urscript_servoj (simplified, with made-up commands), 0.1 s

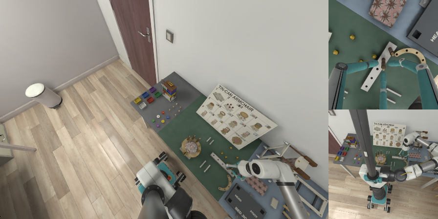R joints 116 66 -111 115 -85 84 46, 448 -264 877, 1 0 -100, -100 -1 -1, 27, tips 0 -20 199, 17 10 199, -17 10 200. Torso joints 267. Base. Camera 115 37 1771, 30 34 -89, 74 -68 -1
servoj([2.0170, 1.1601, -1.9319, 2.0118, -1.4803, 1.4649, 0.8113])
rq_move(216)
set_thumb([0.000, -0.020, 0.199])
set_index([0.017, 0.010, 0.199])
set_middle([-0.017, 0.010, 0.200])
set_torso([0.267])
set_base([0.000, 0.000, 0.0000])

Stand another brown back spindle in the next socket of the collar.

servoj([2.0160, 1.1611, -1.9320, 2.0129, -1.4813, 1.4636, 0.8116])
rq_move(220)
set_thumb([0.000, -0.018, 0.199])
set_index([0.015, 0.009, 0.199])
set_middle([-0.015, 0.008, 0.200])
set_base([0.000, 0.000, 0.0002])
